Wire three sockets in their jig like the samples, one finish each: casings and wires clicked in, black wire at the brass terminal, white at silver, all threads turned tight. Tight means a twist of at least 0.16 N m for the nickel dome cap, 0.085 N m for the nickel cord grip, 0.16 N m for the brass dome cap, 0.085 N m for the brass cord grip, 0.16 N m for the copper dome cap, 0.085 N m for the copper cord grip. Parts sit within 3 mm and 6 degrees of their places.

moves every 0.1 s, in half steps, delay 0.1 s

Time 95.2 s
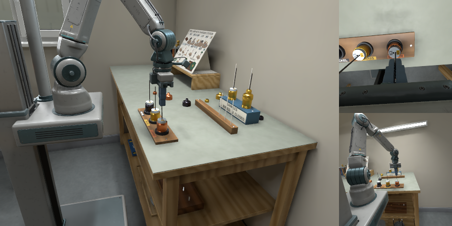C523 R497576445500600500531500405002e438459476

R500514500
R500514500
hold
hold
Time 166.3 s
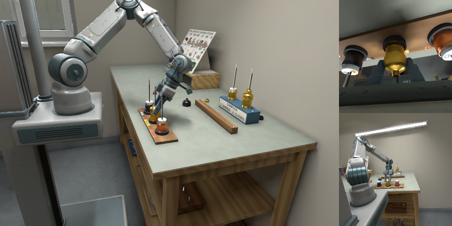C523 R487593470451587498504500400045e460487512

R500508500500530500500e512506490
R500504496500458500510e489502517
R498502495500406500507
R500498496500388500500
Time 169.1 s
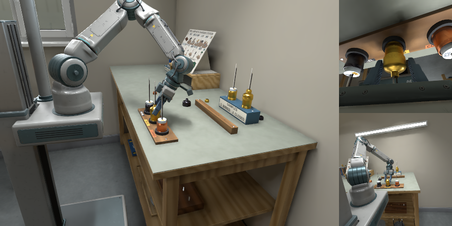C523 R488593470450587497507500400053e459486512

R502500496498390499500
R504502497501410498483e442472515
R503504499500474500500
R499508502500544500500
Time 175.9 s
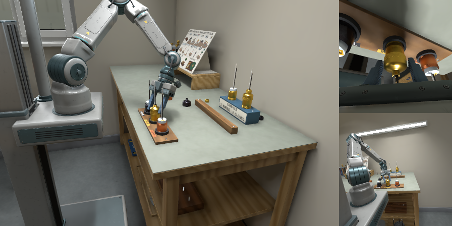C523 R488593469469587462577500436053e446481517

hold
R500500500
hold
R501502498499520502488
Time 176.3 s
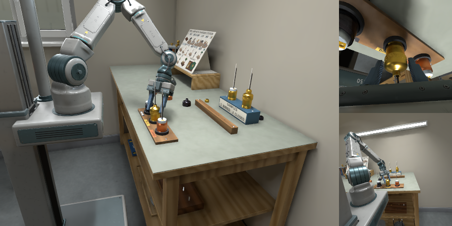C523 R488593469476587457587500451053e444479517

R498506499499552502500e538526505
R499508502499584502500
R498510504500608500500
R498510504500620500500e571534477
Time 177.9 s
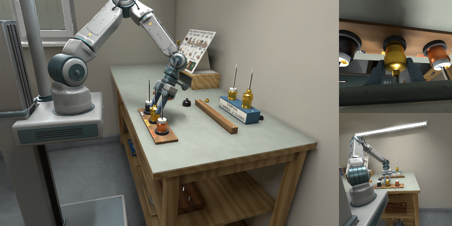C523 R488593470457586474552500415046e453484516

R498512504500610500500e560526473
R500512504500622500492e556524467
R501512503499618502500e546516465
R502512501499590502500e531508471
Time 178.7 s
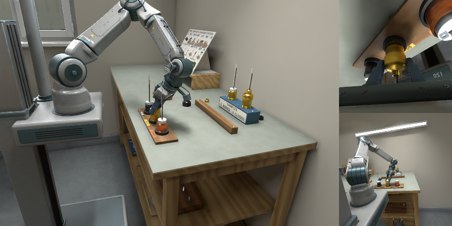C523 R488593471455586523456500410046e465488507

hold
R501508498
R501504498498496499500
R501504498498472499500
R500504496498444499510
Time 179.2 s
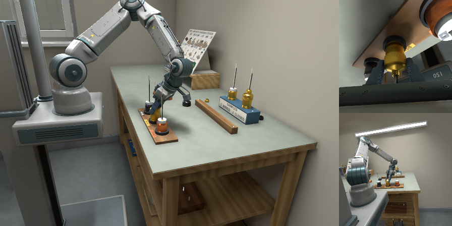C523 R488593471455586522456500410046e465488507

R500502496498420499507e477500531
R500498496500408500500
R501496498500410500500e460492533
R502500496500428500488
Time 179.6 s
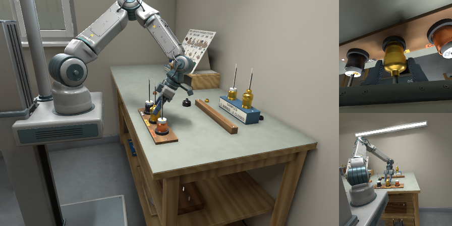C523 R488593470450586493513500401053e461487512

R500504500500480500500
R500508500500536500500
R499510502500576500500e540516481
R501512503498594499493e543516475
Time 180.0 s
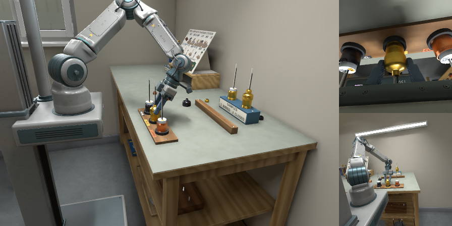C523 R488593470450586491518500402046e458486513

R501512503500596500500e537512472
R501512503500586500500e528508474
R502512501498556499500
hold
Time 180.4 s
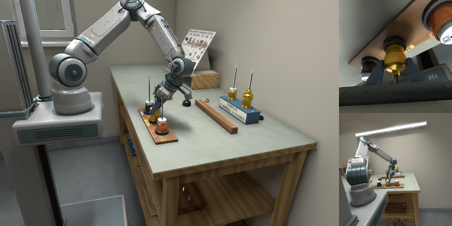C523 R488593471454586521460500408046e465488508

hold
R501512498500504500504
hold
hold
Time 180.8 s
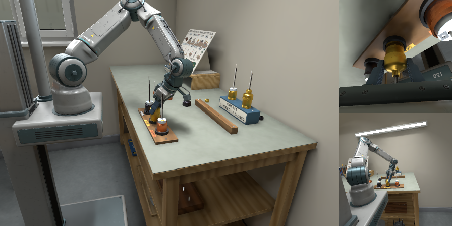C523 R488593471455586522456500410046e465488507

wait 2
R501508498
R501504498498498499500
R499504497498474499500
R500502496498444499510
R500502496498418499507e474500532
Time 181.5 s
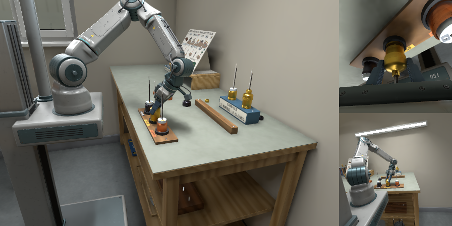C523 R488593471454586520462500408046e465488507

R500500496501408498500
R499498497501410498500
R502498496500428500483e464490526
R501504498498480499500
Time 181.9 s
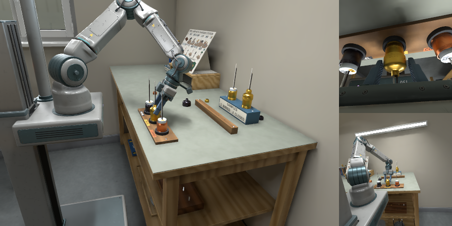C523 R488593470452587487527501404046e459486512

R500508500498536499500
R499510502500576500500
R501510503500592500500e544516473
R501512503497596501500e538514475
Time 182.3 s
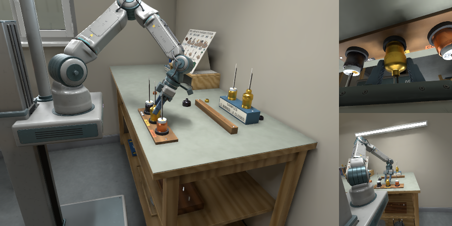C523 R488593470450587499503500400046e460487512

R502512501499588502500e531510476
R502510501500558500500
R498508499500528500500
hold
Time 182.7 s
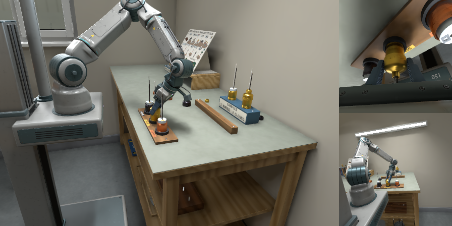C523 R488593471455586521459501409046e465488507

hold
R501502498
R501498498498508499510
R501496498498508499507
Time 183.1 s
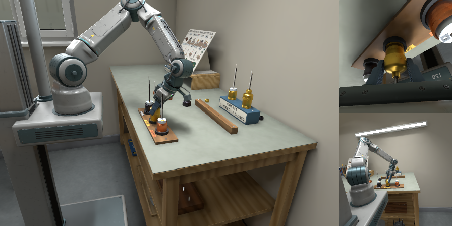C523 R488593471455586521458500409048e465488507

R500494500
hold
hold
hold
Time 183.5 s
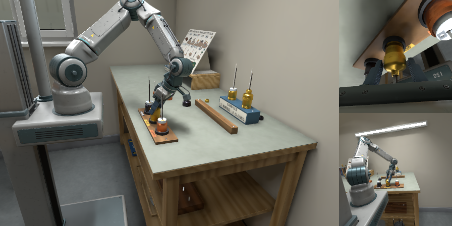C523 R488593471456587522456500410053e465487507

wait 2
R509484496
R518466492
R522456489
R523458492500502500500
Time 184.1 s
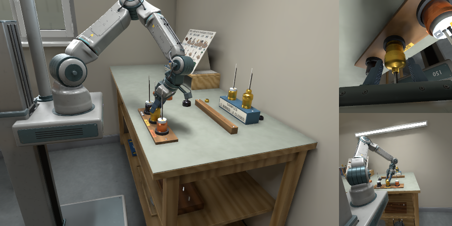C523 R490589470456587522455500411053e464486506

R531464510499506502500e498498499
R540470528499512502500e501506507
R542480545500516500500e501510512
R542488552500518500500
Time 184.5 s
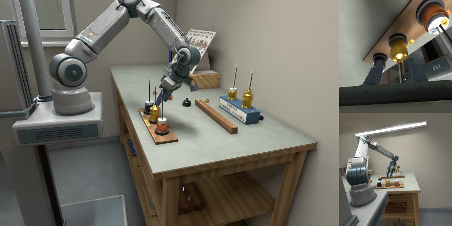C523 R496582471456587524451499413053e463485505

R556492573500526500500
R573492596500534500491
R584494611502538501500e509528525
R585496616502540501500e513534527
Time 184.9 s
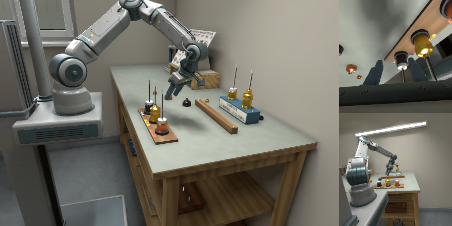C523 R508580485461587531437499423053e464488508

R589502618500542500500e513538527
R589508618501542498500e515540524
R588516615501542498500e517544523
R588524615501542498500e523550521
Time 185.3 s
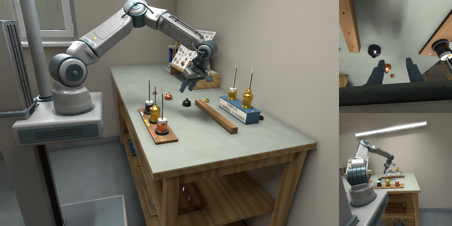C523 R526580508471587540418499443044e467495513

R587536612501540498500e525556520
R586544611501540498500e528564520
R585548609501540498500e530568516
R581550602501538498500e530572512
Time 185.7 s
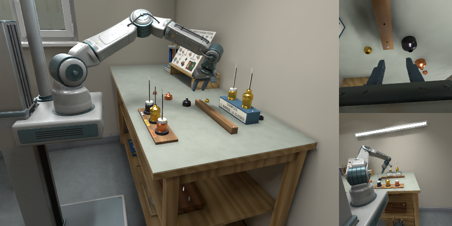C523 R542585528481587546407499464044e472507517

R563554577501530498500e526564507
R542554549501520498500e520554506
R520536522501510498500
R508516506
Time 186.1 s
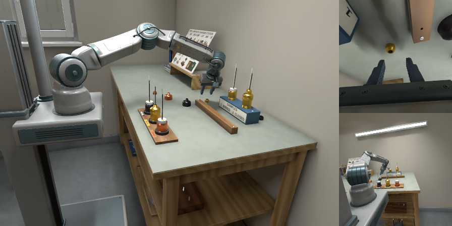C523 R557597547493587549401499487044e477520519

hold
hold
hold
R504524502500500500493
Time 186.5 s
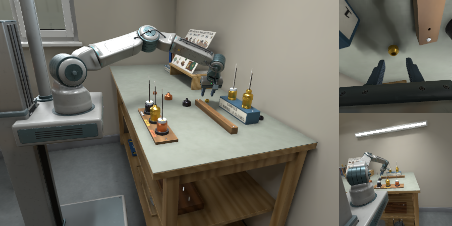C523 R558599547494587550401499489044e478522519

R507548504
R505552503
R502530501501500498500
R498512499
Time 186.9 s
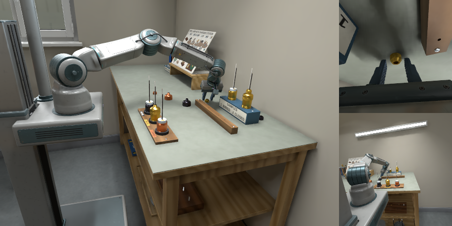C523 R559605548494587549401499489037e479526519

hold
hold
R500500500500500500477
hold
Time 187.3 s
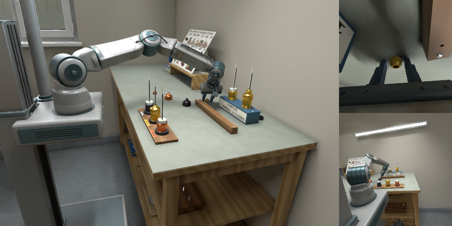C523 R559607548495587550401500489037e479526519

hold
hold
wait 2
R500472500
R497444496500496500500
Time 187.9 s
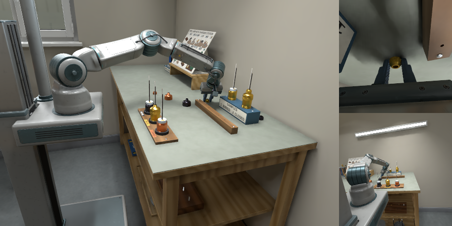C523 R559607548495587550401500489024e479526519

R477426474500476500500e492462494
R453432448500452500500
R432440423500430500500
R420440407500416500500
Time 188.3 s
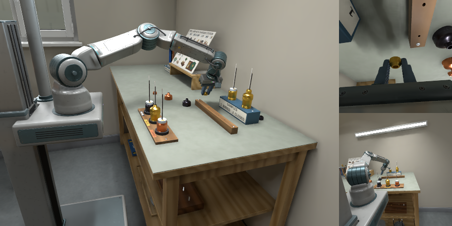C523 R553594541485587548405501468024e478519518

R411442398499408502500e490458488
R410442397499406502500e481458497
R410442397499406502500e471452503
R411440398499406502500e460444506
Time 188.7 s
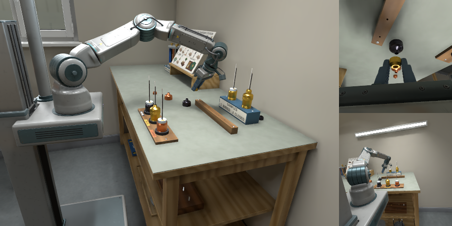C523 R535582522460587529442501419024e475509515

R412440397499406502500e448438508
R412442397500404500500e434430510
R412442397500404500500
R415440396498406499500
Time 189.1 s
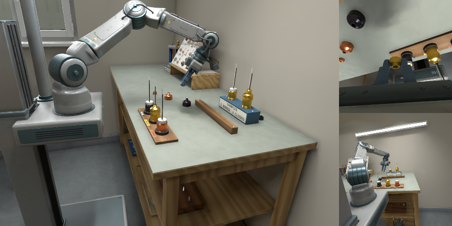C523 R517570502451587500503501400024e465496517

R418442399497408501500
R422446404497412501500e392408472
R434458419497426501500e404422467
R452470438500444500500e424440464
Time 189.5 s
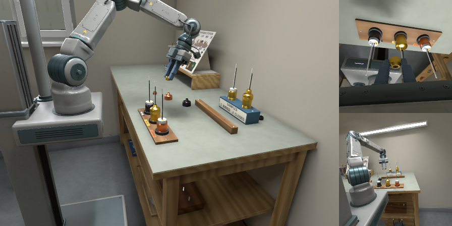C523 R500559483460587471560501420024e445478514

R475486466500468500500
R491496486499486502500
hold
hold
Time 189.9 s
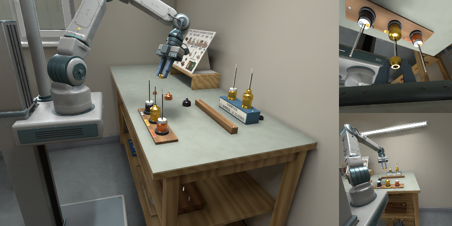C523 R495556478466587463575501434024e435470509

hold
hold
R482500479
R465500459499500497500
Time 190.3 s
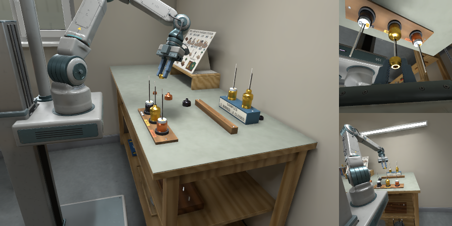C523 R495556477466586463575501434024e435470509

R463502455
R475506471
R489516487
R496526495
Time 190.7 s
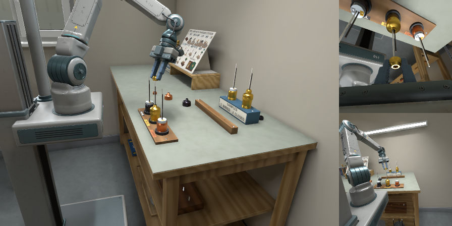C523 R489557470467587463575500434024e431466505

R500534500
R502540501
R500552500e523522526
R500562500e529528531
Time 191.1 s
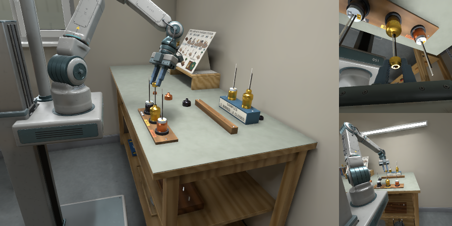C523 R488564470467587462575500434024e433468507

R500572500e534532530
R500572500e534532525
R498558499e528528520
R500540500
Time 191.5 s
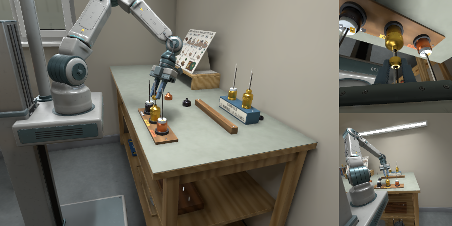C523 R488577470467586462575500434024e440474513

R500520500
hold
hold
hold
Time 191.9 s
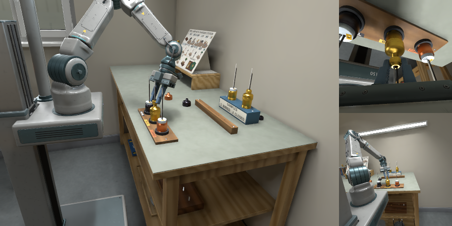C523 R488582470467587462575500434024e442476514

R500502500502500501500
R500506500
R500510500
R500512500
hold
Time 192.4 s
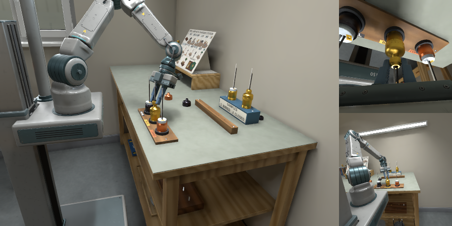C523 R488583470467587463575500434024e443477514

R501508498
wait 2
R501502498
R501496498
hold
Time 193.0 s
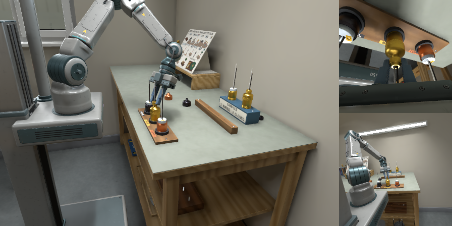C523 R488584470467587463575500434024e443477514

hold
R498504499
R500510500
R500510500
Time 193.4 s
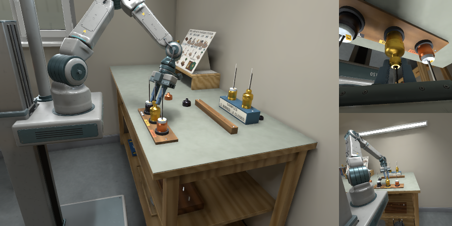C523 R488583470467587463575500434024e443477514

hold
hold
R500502500
R500496500
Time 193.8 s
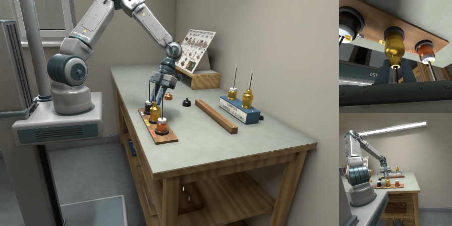C523 R488584470467587463575500434024e444477514

R503494499
R501496498
R500506500
R500512500
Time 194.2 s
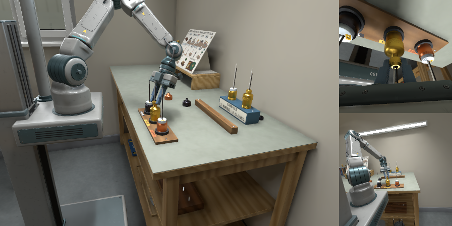C523 R488583469467587463575500434024e443476514

hold
R500508500
hold
hold
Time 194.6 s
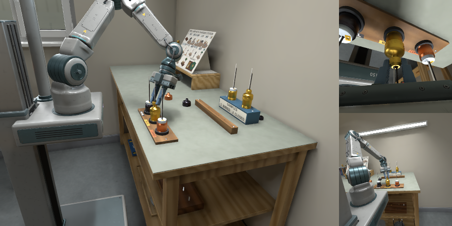C523 R488584469466587463575501434024e444477514

R500500500
R500496500
R500494500
hold
hold
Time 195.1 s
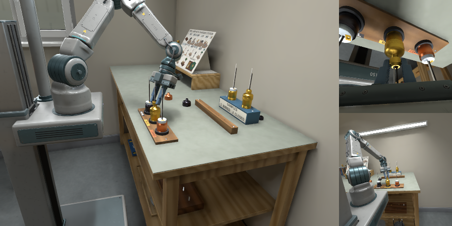C523 R488583469467587463575500434024e443476514

hold
R500506500
R500512500
R500510500
hold
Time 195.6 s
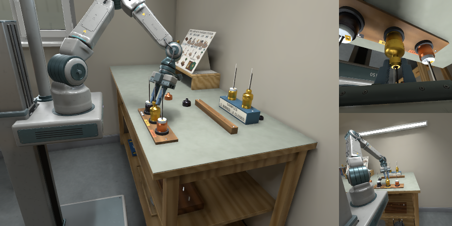C523 R488584469467587463575500434024e444477514

hold
R500502500
R499496502e495502504
hold
R497498501
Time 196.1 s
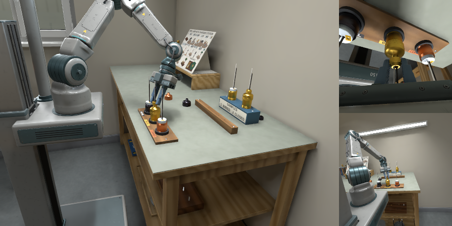C523 R488583470467587463575500434024e443477514

R498506499
R501510498
R500510500
hold
